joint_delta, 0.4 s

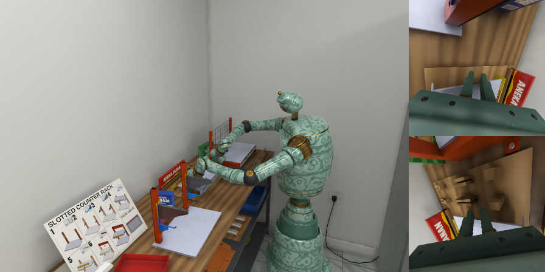R joints 91 19 -98 85 -155 93 151, 609 -100 73, 49 -16 -86, -83 22 -51, 16. L joints 69 28 -54 65 71 -82 -57, 701 249 71, 50 -5 -86, 82 -30 49, 15. Torso joints 322. Base. Camera 333 1688 900, 17 -93 -31, -99 -17 -3

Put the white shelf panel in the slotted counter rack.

R554528515575520558496499 L526524510586562410560501 B500500500
